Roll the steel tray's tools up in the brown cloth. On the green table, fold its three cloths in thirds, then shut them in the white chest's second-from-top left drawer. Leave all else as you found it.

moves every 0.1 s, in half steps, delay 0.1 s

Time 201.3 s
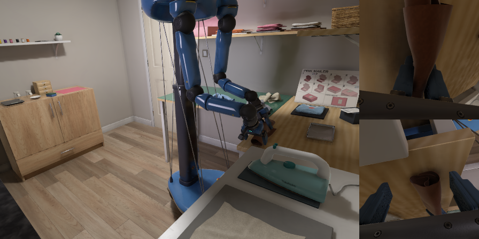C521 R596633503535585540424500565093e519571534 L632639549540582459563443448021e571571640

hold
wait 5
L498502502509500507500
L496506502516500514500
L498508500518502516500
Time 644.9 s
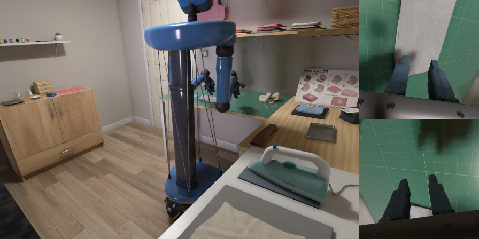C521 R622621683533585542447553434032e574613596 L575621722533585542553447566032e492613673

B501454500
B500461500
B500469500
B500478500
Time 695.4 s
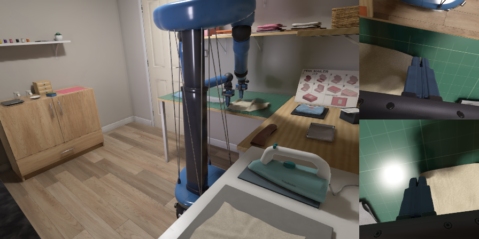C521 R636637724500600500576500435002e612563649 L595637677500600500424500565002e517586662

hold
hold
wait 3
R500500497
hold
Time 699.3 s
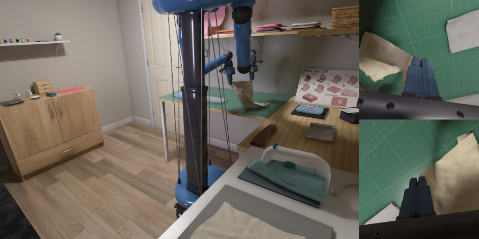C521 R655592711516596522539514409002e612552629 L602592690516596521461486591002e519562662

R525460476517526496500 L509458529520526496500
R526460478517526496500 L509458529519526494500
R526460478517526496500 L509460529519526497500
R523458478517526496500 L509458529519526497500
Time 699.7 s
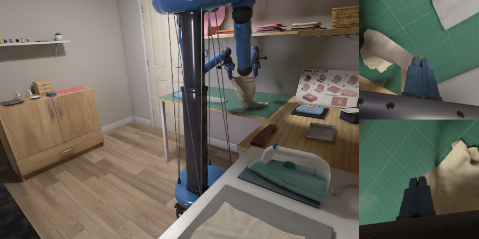C521 R661583706524592531521527406002e611555622 L604583696524592531479474594002e519562663

R520458477519526497500 L512456529519524497500
R516454481520522499500 L513456531521522497500
R513454484523520499500 L516452534523520499500
R510452487524520498500 L517450535524520498500
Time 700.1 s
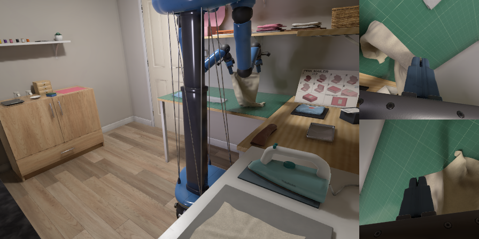C521 R665573701532586540505540409002e609557617 L607573703532586539496460591002e520562663

R507452486526520499500 L517450535526520499500
R507450486524518500500 L516452534526518499500
R507450486523518499500 L516450534526518499500
R507450486526520499500 L517450535526518499500
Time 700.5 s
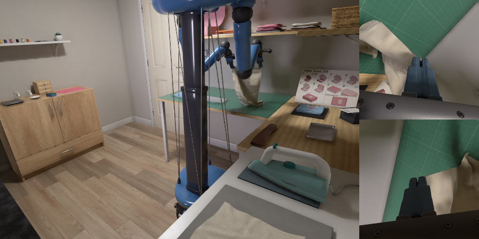C521 R667561698540576551490558419002e607559611 L611561712540576551510441580002e524561664

R507450486526520499500 L519450534526518499500
R507450486526520499500 L517448533524520498500
R505448488524518498500 L517446533524520498500
R502446490526516499500 L519444531527516501500
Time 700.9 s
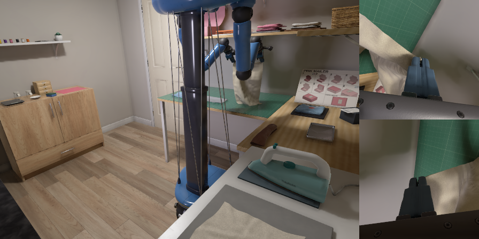C521 R668550695549565558480573435002e605560608 L615549719549566558520427566002e527561666

R499442490527514501500 L522444532527514501500
R499440490527512501500 L522442532527512501500
R498442491528512502500 L522440531528512502500
R496440493528512502500 L523438530530512501500
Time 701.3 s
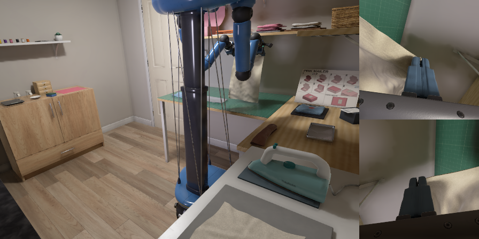C521 R668538693554555564474583451002e604561606 L619538725553555564526417549002e531560668

R498444494525512502500 L521442527527512501500
R497466497514508501500 L511466517516508500500
R499488498 L502488506
R500498500502500499500
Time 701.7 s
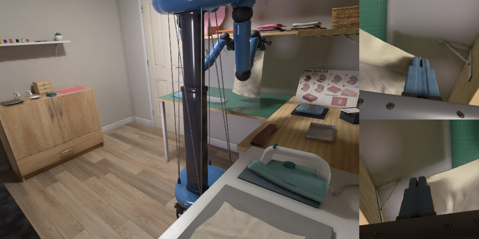C521 R668529692558546567470589465002e604561606 L623529730558545568530411534002e536559670

hold
hold
hold
hold
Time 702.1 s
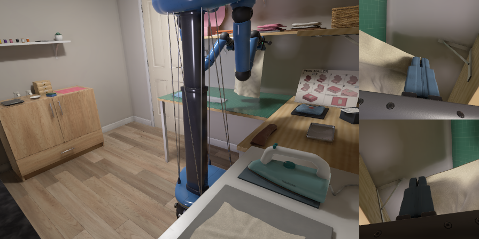C521 R668529692558545568471589466002e604561606 L623529730558545568530411534002e536559670

hold
hold
hold
hold
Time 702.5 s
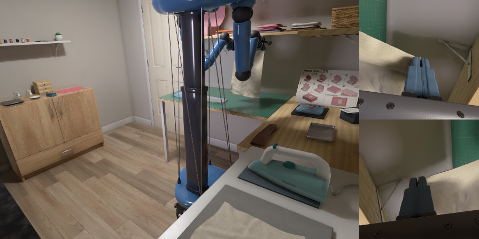C521 R668529692558545568471589466002e604561606 L623529730558545568530411534002e536559670

hold
hold
hold
hold
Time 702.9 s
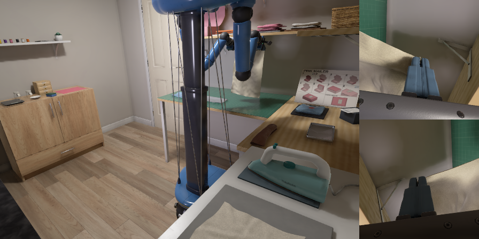C521 R668529692558545568471589466002e604561606 L623529730558545568530411534002e536559670

hold
hold
hold
hold
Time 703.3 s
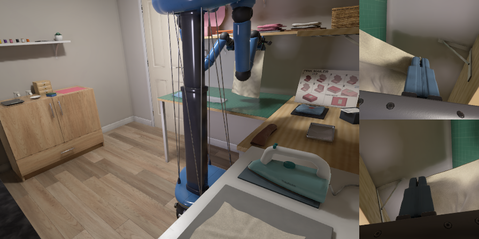C521 R668529692558545568471589466002e604561606 L623529730558545568530411534002e536559670

hold
hold
hold
hold
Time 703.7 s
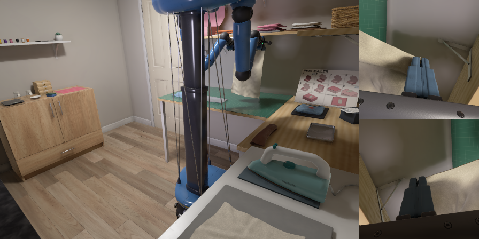C521 R668529692558545568471589466002e604561606 L623529730558545568530411534002e536559670

hold
hold
hold
hold
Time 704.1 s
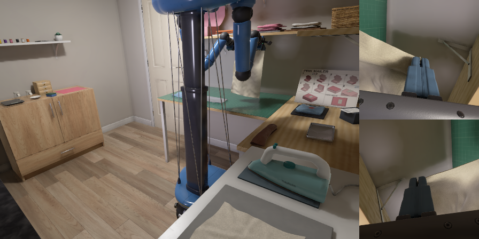C521 R668529692558545568471589466002e604561606 L623529730558545568530411534002e536559670

hold
hold
hold
hold
hold
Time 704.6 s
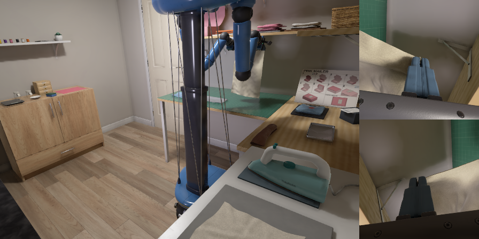C521 R668529692558545568471589466002e604561606 L623529730558545568530411534002e536559670

hold
hold
R514508522506500495500 L514508522508500494500
R528516545514500488500 L526518546514500488500
R531520552517500486500 L528522555517500486500
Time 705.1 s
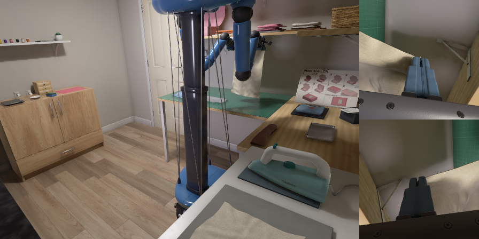C521 R669530693559543569472590467002e604561606 L624529732559543569528410533002e535559670

R530520553517500486500 L528520555517500486500
R531518552517500486500 L528518555517500486500
R531516552517500486500 L530516553517500486500
R533512551512500490500 L531514552511500491500
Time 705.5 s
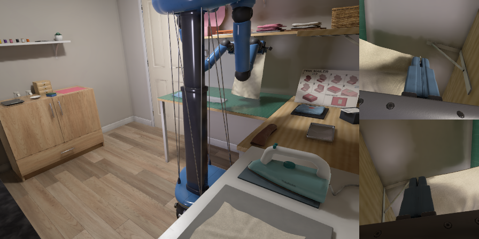C521 R677535707563527573483596480002e604561606 L631534746562526574517404520002e533559672

R533510551506500495500 L531510552506500495500
R534508552503500497500 L533508554
R534508555503500497500 L534510552503500497500
R533506554503500497500 L534508552
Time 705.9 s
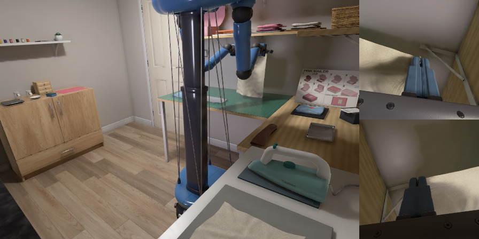C521 R684537718564521574487598484002e609558614 L639537757563521575513402516002e539557677

R533506551503500497500 L531506552503500497500
R532506549503500497500 L531504552503500497500
R529506546 L529506546
R518504530503500500500 L518504527502500499500
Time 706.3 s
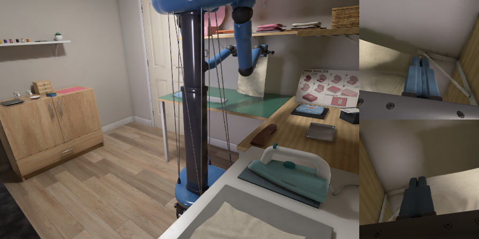C521 R691539729564518575488598486002e613555621 L645539768564518575512402514002e544554682

L506500508
hold
R496500493 L495500494
R492518481494500505500 L489518481494500505500
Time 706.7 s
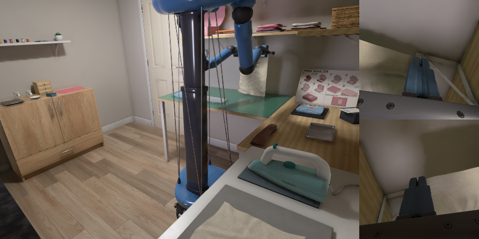C521 R693539732564517575488598487002e615554624 L648539771564518575511402513002e547552684

R486538468488500510500 L486538468488500510500
R483546462483500511500 L483548462485500513500
R482548460485500513500 L482550460485500513500
R480548462485500513500 L480546462485500513500
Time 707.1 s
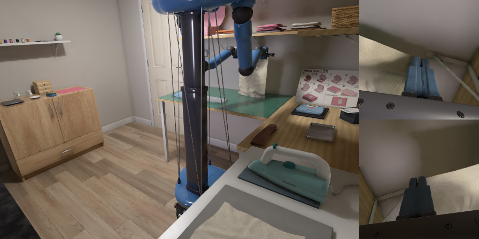C521 R690548726562529573481596478002e612556618 L644548765562529573519404522002e543555680

R480548462485500513500 L480546462485500513500
R479548463486500512500 L479548463486500512500
R477548464486500512500 L477550464486500512500
R477548467486500512500 L477550467486500512500
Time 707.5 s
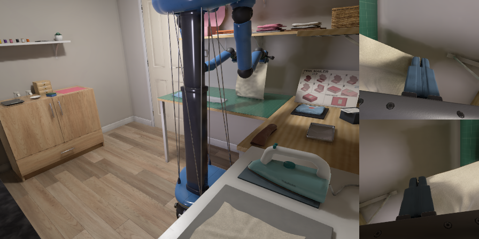C521 R686559717559542569472591468002e608559613 L640558756559542569527409532002e539557677

R477550467486500512500 L477548467486500512500
R477550467486500512500 L477548467486500512500
R477548467486500512500 L477550467486500512500
R477548467488500510500 L479548466488500510500
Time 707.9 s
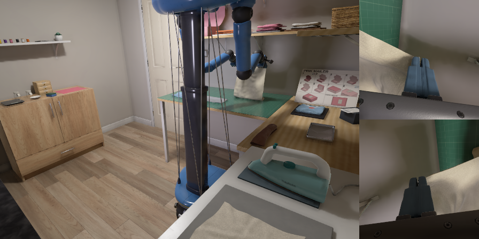C521 R681570710555554564465584459002e605560608 L635569749554554564535416541002e535559674

R480546467488500510500 L478546468488500510500
R487528479492500506500 L486526480492500506500
L495508494
hold
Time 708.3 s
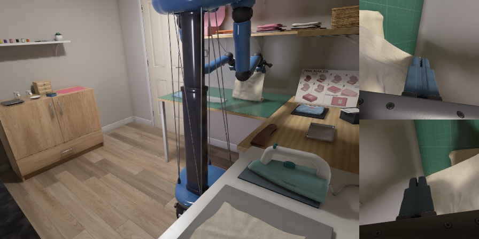C521 R677577704551562560460579453002e603561605 L631577743551562560540421547002e532559672

L501500502
hold
hold
R489520483494500505500 L489520483494500505500
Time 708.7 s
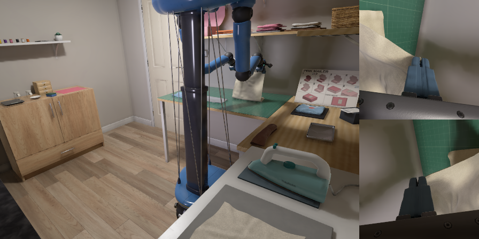C521 R677577705551562560460579453002e603561605 L631577744551562560540421547002e533559672

R477542470488500510500 L477542470488500510500
R473548465488500510500 L473550465486500512500
R473548465488500510500 L473548465488500510500
R471550467486500512500 L470550465488500510500
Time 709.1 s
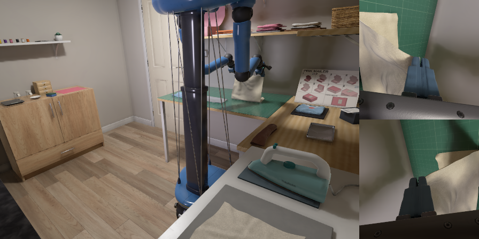C521 R673585699548568556456573448002e601561602 L627584739547569556544427552002e530560670

R470552465486500512500 L470550465488500510500
R470550465488500510500 L471550467486500512500
R470550465488500510500 L471550467486500512500
R471548467488500510500 L470550465488500510500
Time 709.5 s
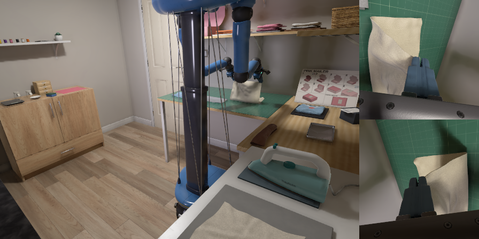C521 R666597691541578548449563441002e597562596 L620597730540578548551437559002e525561667

R470550465486500512500 L470550465488500510500
R470550465486500512500 L470550465486502512500
R471548467488500510500 L470548465486502512500
R470548465488500510500 L471548467488500510500
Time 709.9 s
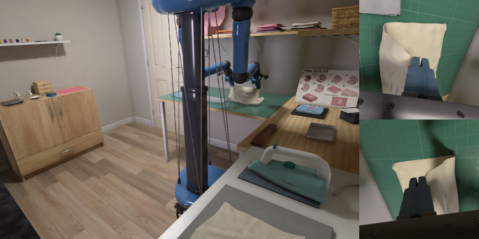C521 R660608683534585540444552435002e595562593 L614608722534585540556448565002e521562665

R469548466488500510500 L470550465488500510500
R470548465488500510500 L470548465488500510500
R469546463486500512500 L469544463486500512500
R468540462485500513500 L468540462486500512500
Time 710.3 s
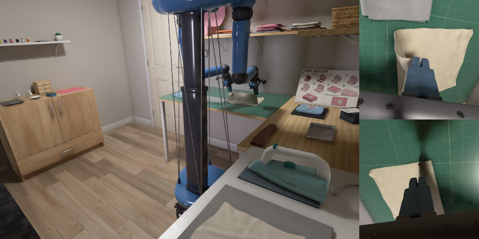C521 R654618677528590533441543432002e593562590 L608618716528590533559457568002e519562664

R466536460485500513500 L465536459485500513500
R464534457485500513500 L464532457483500514500
R464530457485500513500 L464530457483500514500
R464530457485500513500 L464530457485500513500
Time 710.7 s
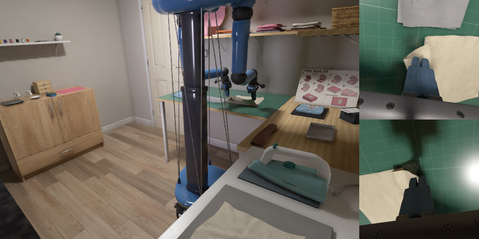C521 R645627667518596521437528427002e591562587 L599627706517596521563473573002e515562663

R462530456483500514500 L464530457485500513500
R462528456483500514500 L461528457483500514500
R462526456485500513500 L462526456483500514500
R461524454485500513500 L461524454485500513500
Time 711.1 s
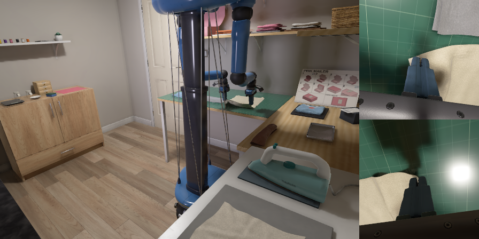C521 R637634657508599509435512425002e590562584 L591633696507599509565488575002e513562662

R458520451485500513500 L458520451485500513500
R457516450485500513500 L457516450485500513500
R457514450485500513500 L457514450485500513500
R456514448485500513500 L456514448485500513500
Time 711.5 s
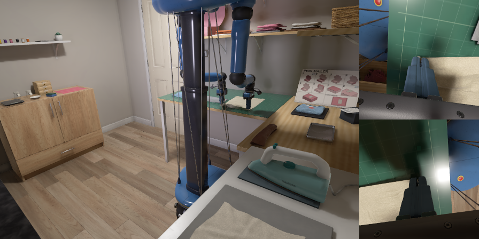C521 R629638648500600499435499424002e588562582 L583637687499600499565501576002e510562661

R460512453485500513500 L460514453485500510500
R475508471 L475508471490500506500
R492502491497500503500
hold
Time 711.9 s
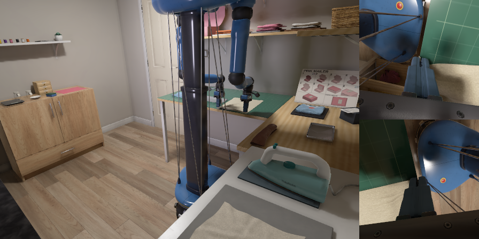C521 R621640638492599490435487425002e586561578 L575640677491599490565514575002e507562659

hold
hold
hold
hold
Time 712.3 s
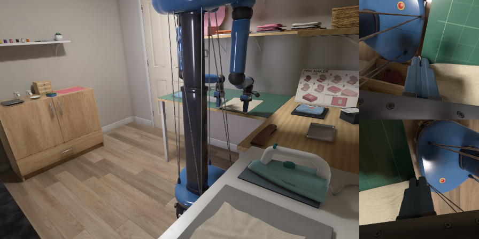C521 R621640638491599489435486425002e586561578 L575640677491599489565514575002e507562659

R500498500 L500498500
Re499514498 Le497514500
Re496524495 L500498500e494524500
Re496530495 Le493532498
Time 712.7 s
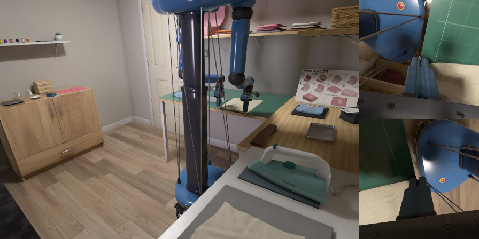C521 R621640638491599489435486425002e586564578 L575640677491599489565514575002e506565659

Re496532495 Le496532498
Re496536495 Le496536498
Re497536497 Le496536498
Re499532498 L499500498e497532500
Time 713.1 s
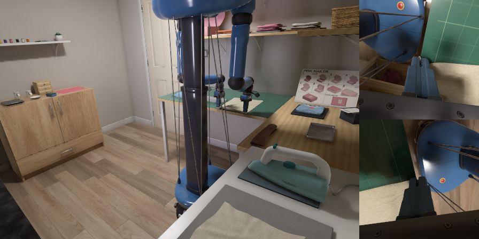C521 R621640638491599490435486425002e585571576 L575640677491599490565514575002e505573659

R500500500e499526498 Le500526500
Re500520500 L500502500e500520500
Le500512500
hold
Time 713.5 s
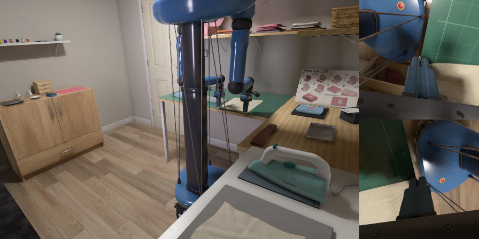C521 R621640638491599489435486425002e585575576 L575640677491599489565514575002e504577659

hold
R506484508500498500500 L505482506500496500500
R513466515503494500500 L509466513502494499500
R514458517503494497500 L513460518504494499500
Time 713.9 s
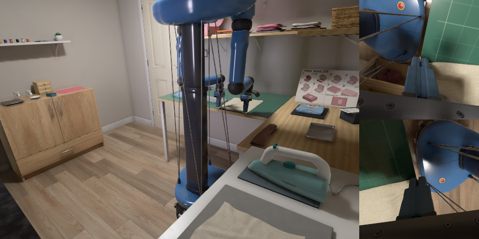C521 R622637639492599490436487424002e586576577 L576637678492599490563513576002e505577659

R514460517502496499500 L514460517503496500500
R514460520502494499500 L514458517502496499500
R517462523502494499500 L514460520503496497500
R522466526503498497500 L518466524503496497500
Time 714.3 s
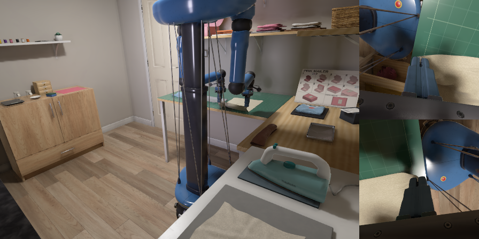C521 R625628643493599492440489421002e588577581 L579628682493599492561511579002e508577660

R527468532503500497500 L523470530503498497500
R527472535503500497500 L526472533503500497500
R530474538503500497500 L527474535504500499500
R532476538503500497500 L528478536504500499500
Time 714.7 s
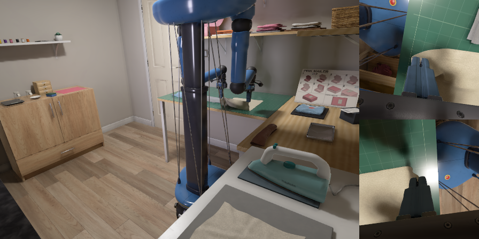C521 R631622651495600494440492421002e592577589 L584621689495600494560508580002e515577662

R532480538503500497500 L528480536503500497500
R530488538 L527486538
R530494538498500501500 L526494536498500501500
R531500539497500503500 L528500536497500503500
